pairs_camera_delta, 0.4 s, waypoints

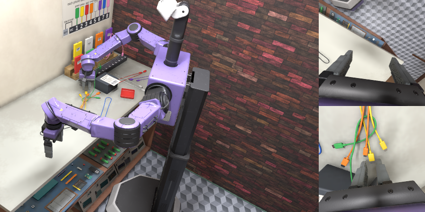R -465 -118 1990, -20 71 67, -97 -4 -24, 25. L -452 175 1342, -18 78 59, -15 57 -80, 94. Base. Camera 1215, 18 -78 -59

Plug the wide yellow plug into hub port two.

R: position x=-6 y=+16 z=+20 rotation rx=-2.6 ry=+0.8 rz=+0.3 | L: position x=+0 y=-1 z=+0 | base forward=+0 left=+0 turn_left=+0.0
